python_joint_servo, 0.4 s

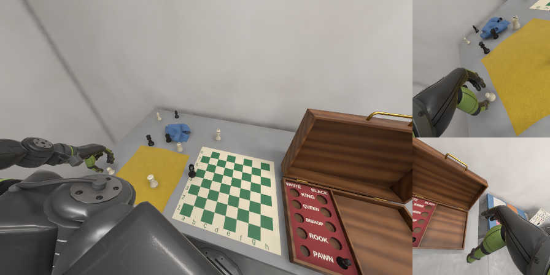R joints 105 78 -62 107 88 -98 27, 409 -395 351, 0 0 -100, 100 0 0, 96, tips 15 -12 123, 21 106 124, 4 106 125, -13 107 122, -28 104 102. L joints 54 143 -105 116 150 -13 -57, 102 593 62, 1 0 -100, -93 -37 -1, 31, tips 15 -24 124, 24 -69 125, 6 -70 125, -10 -41 66, -21 -39 59. Torso joints 345. Base. Head 37 43. Camera 84 50 539, 58 44 -68, 60 -80 0
right.servo_j([1.841, 1.363, -1.080, 1.863, 1.535, -1.710, 0.479])
right.gripper.move(0.096)
right.move_thumb(0.015, -0.012, 0.123)
right.move_index(0.021, 0.106, 0.124)
right.move_middle(0.004, 0.106, 0.125)
right.move_ring(-0.013, 0.107, 0.122)
right.move_little(-0.028, 0.104, 0.102)
left.servo_j([0.947, 2.491, -1.840, 2.023, 2.623, -0.226, -1.003])
left.gripper.move(0.031)
left.move_thumb(0.015, -0.024, 0.124)
left.move_index(0.024, -0.069, 0.125)
left.move_middle(0.006, -0.070, 0.125)
left.move_ring(-0.010, -0.041, 0.066)
left.move_little(-0.021, -0.039, 0.059)
torso.move(0.345)
base.move(0.000, 0.000, 0.000)
head.move(0.648, 0.752)

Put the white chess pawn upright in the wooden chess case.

left.servo_j([1.005, 2.452, -1.889, 1.997, 2.526, -0.206, -0.939])
left.gripper.move(0.019)
left.move_thumb(0.015, -0.033, 0.123)
left.move_index(0.024, -0.065, 0.125)
left.move_middle(0.006, -0.065, 0.124)
left.move_ring(-0.010, -0.040, 0.063)
left.move_little(-0.021, -0.039, 0.057)
